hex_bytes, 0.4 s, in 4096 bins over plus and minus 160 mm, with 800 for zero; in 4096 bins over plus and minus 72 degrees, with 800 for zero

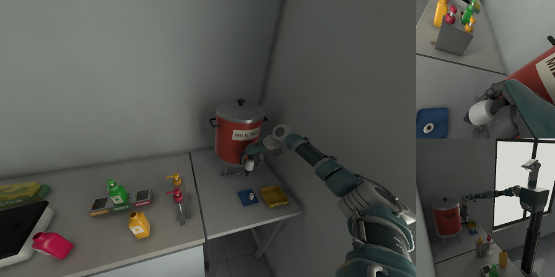R 215 527 510, 1 100 0, -94 1 34, 52, tips 15 14 124, 24 81 125, 6 81 125, -10 41 62, -21 40 56. Base. Camera 724, 0 58 81, 100 0 0

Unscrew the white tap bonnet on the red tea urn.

801807804803804C1C7928008008008008008007FD7F47F98007F38117F980081A801801801
